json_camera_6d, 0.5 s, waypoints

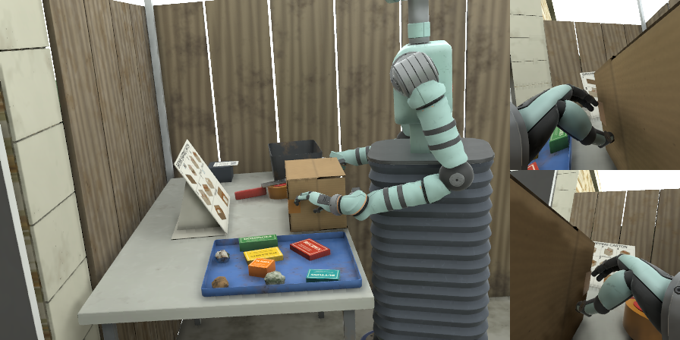R 181 38 2021, -42 74 -52, -86 -51 -3, 52, tips 13 7 105, 17 72 106, 3 71 105. L 171 117 1725, -37 38 85, 86 48 16, 52, tips 12 -7 104, 17 -72 105, 3 -71 106. Base. Camera 660, -8 -96 -25
{"right": {"position": [0.181, 0.038, 2.021], "rotation": [0.288, -0.430, -0.855, -0.860, -0.510, -0.033], "gripper": 0.052, "thumb": [0.013, 0.007, 0.105], "index": [0.017, 0.072, 0.106], "middle": [0.003, 0.071, 0.105]}, "left": {"position": [0.171, 0.117, 1.725], "rotation": [0.346, -0.789, 0.508, 0.862, 0.481, 0.159], "gripper": 0.052, "thumb": [0.012, -0.007, 0.104], "index": [0.017, -0.072, 0.105], "middle": [0.003, -0.071, 0.106]}, "base": [0.000, 0.000, 0.000]}

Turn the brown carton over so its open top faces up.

{"right": {"position": [0.181, 0.039, 2.007], "rotation": [0.288, -0.431, -0.855, -0.859, -0.510, -0.033], "gripper": 0.052, "thumb": [0.012, 0.008, 0.104], "index": [0.018, 0.071, 0.106], "middle": [0.003, 0.071, 0.105]}, "left": {"position": [0.172, 0.111, 1.736], "rotation": [0.346, -0.788, 0.510, 0.863, 0.481, 0.157], "gripper": 0.052, "thumb": [0.012, -0.007, 0.104], "index": [0.018, -0.073, 0.105], "middle": [0.003, -0.072, 0.106]}, "base": [0.000, 0.000, 0.000]}
